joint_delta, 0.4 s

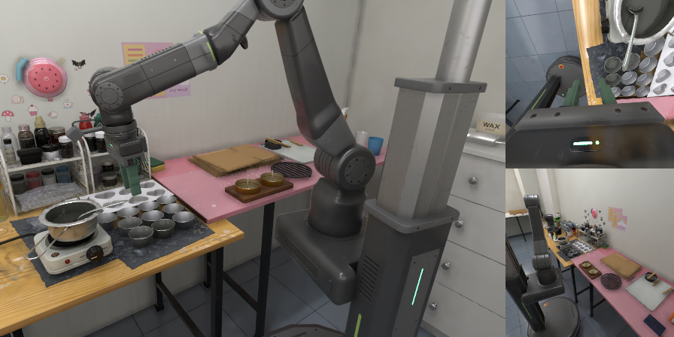R joints -84 38 76 -1 72 -19, 179 507 975, 1 -10 -99, 97 23 -1, 35. Torso joints 440. Base. Camera -545 560 1292, 84 -41 -36, -42 -90 5

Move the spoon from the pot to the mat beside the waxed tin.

R556582361482588504503 B500500500
